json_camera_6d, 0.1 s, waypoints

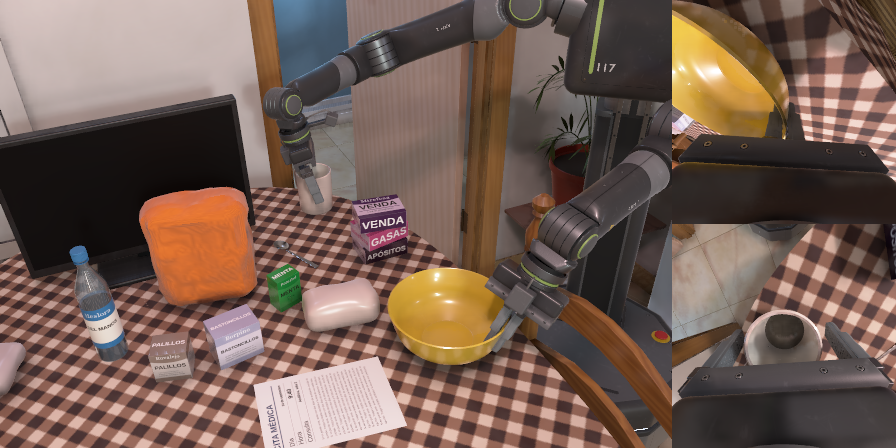R -44 -90 1425, 32 78 54, 8 54 -84, 110. L 251 184 986, -41 83 38, 74 55 -38, 4. Camera 761, -6 -83 -55
{"right": {"position": [-0.044, -0.090, 1.425], "rotation": [0.943, -0.312, -0.113, 0.079, 0.542, -0.836], "gripper": 0.110}, "left": {"position": [0.251, 0.184, 0.986], "rotation": [0.525, -0.124, 0.842, 0.744, 0.547, -0.383], "gripper": 0.004}}

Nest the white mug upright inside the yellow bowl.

{"right": {"position": [-0.043, -0.088, 1.426], "rotation": [0.943, -0.312, -0.112, 0.080, 0.543, -0.836], "gripper": 0.110}, "left": {"position": [0.250, 0.184, 0.985], "rotation": [0.521, -0.125, 0.844, 0.747, 0.546, -0.380], "gripper": 0.000}}
